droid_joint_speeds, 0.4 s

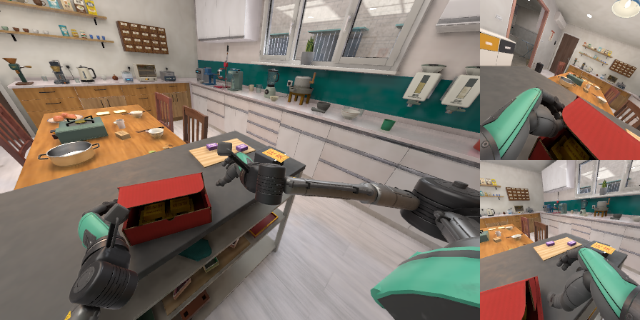R joints 66 69 -64 138 18 -75 122, 515 -173 165, 56 40 -72, 74 -63 23, 56, tips 15 12 124, 24 82 125, 6 82 125, -10 40 66, -22 40 59. L joints 23 28 -45 126 -37 -79 129, 532 101 113, 84 -35 -41, -46 -87 -18, 1, tips 16 -40 125, 25 -57 126, 6 -53 122, -10 -43 56, -22 -42 51. Torso joints 238. Base. Head -25 25. Camera 142 -39 462, 76 -38 -53, -42 -91 6

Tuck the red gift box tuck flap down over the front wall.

[0.48, -0.31, 0.18, -0.37, 0.97, -0.24, -1.04, 0.42, 0.000, 0.000, 0.000, 0.000, 0.000, 0.000, 0.000, 0.000, 0.000, 0.000, 0.000, 0.000, 0.000, 0.000, 0.000, 0.00, 0.00, 0.00, 0.00, 0.00, 0.00, 0.00, 1.00, 0.000, 0.000, 0.000, 0.000, 0.000, 0.000, 0.000, 0.000, 0.000, 0.000, 0.000, 0.000, 0.000, 0.000, 0.000, 0.000, 0.000, 0.000, 0.000, 0.00, 0.00]
